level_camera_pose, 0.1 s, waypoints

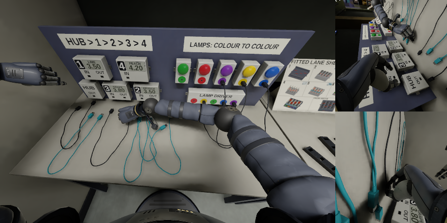R -235 495 404, -42 67 62, -82 1 -57, 6, tips 15 30 124, 16 60 126, 6 43 74, -10 40 66, -22 39 59. L -468 273 408, 6 67 74, -100 0 8, 17, tips 15 -24 124, 15 -70 126, 6 -43 74, -10 -41 66, -21 -39 60. Base. Head 0 48. Camera 1331, 0 74 67, 100 0 0
R441624351458567562418501443006t500500500i500500500m500500500r500500500l500500500 L383568352506567574400500508017t500500500i500500500m500500500r500500500l500500500 B500500500 E500500

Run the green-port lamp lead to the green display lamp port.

R441616351458567561418501443000t501515495i502486494m500500497r500500497l501500497 L383569352506567574400500508017 E499498
